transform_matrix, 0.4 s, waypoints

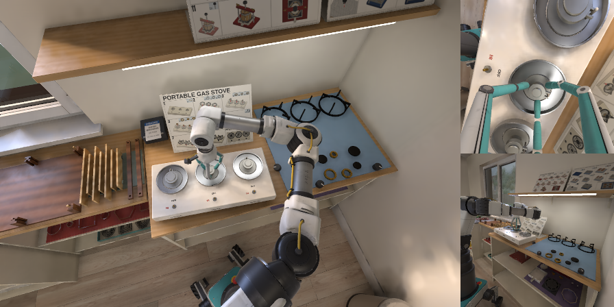R 505 -239 889, -1 0 -100, 79 -61 -1, 41, tips 0 -27 198, 23 13 199, -23 14 199. Base. Head -39 60. Camera 132 -51 1766, 38 -31 -87, -63 -77 0
matrix: 0.607 0.795 -0.006 0.505 0.795 -0.607 0.003 -0.239 -0.001 -0.007 -1.000 0.889; gripper: 0.041; thumb: 0.000 -0.027 0.198; index: 0.023 0.013 0.199; middle: -0.023 0.014 0.199
base: 0.000 0.000 0.000
head: -0.688 1.051

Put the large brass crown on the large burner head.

matrix: 0.686 0.727 -0.013 0.492 0.727 -0.687 -0.002 -0.255 -0.010 -0.008 -1.000 0.929; gripper: 0.062; thumb: 0.000 -0.039 0.200; index: 0.034 0.019 0.200; middle: -0.034 0.019 0.200
